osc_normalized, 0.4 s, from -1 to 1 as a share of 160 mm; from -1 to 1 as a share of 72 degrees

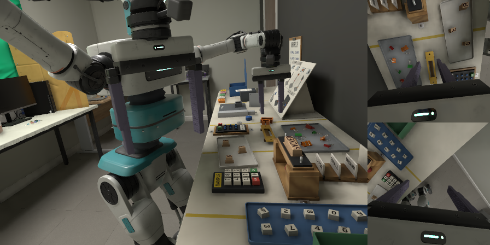R 385 -331 241, 0 0 -100, -48 -88 0, 128. L 434 251 134, 1 -1 -100, -93 -37 -1, 54. Base. Camera 639 -630 378, -55 78 -29, 83 54 -12

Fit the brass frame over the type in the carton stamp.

[0.000, 0.000, 0.000, 0.000, 0.000, 0.000, -1.00, -0.169, 0.369, -0.357, 0.000, 0.000, 0.000, 0.16, 0.000, 0.000, 0.000]
